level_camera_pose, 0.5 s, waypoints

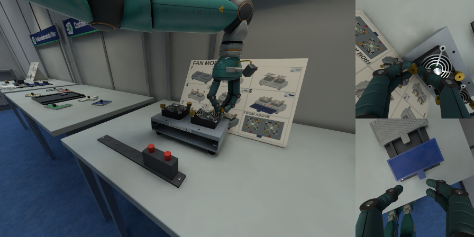R 423 57 -49, 20 96 17, 60 1 -80, 47, tips 0 -33 145, 12 31 146, -12 31 146. L 143 131 370, 0 100 1, -94 1 -34, 10, tips 0 14 145, 12 -14 146, -12 -13 146. Base. Head 32 25. Camera 251, 0 42 91, 100 0 0
R606514238520596517560501420047t500500500i500500500m500500500 L536533343500600501406501466010t500500500i500500500m500500500 B500500500 E500500

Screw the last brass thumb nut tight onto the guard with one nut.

R606514238520596518561502421047i500500499 L536533342500600501443501418025t500508500i500492500m500491500
